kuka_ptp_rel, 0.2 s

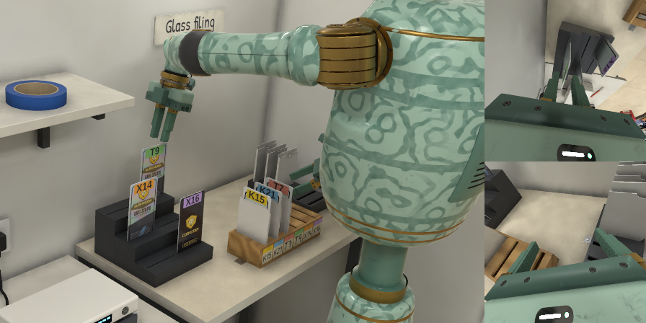R joints -8 8 6 86 77 -50 122, 423 -224 97, 69 48 -54, 57 -82 0, 110. L joints 80 11 -96 52 109 -107 -9, 558 165 281, -1 27 -96, -100 -6 0, 24. Torso joints 529. Base. Camera -607 1243 875, 59 -71 -38, -74 -67 10

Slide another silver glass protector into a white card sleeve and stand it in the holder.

R: PTP_REL {A1 0.61, A2 -2.97, A3 2.85, A4 -0.05, A5 -7.12, A6 4.86, A7 4.30}
R: GRIP(110.0)
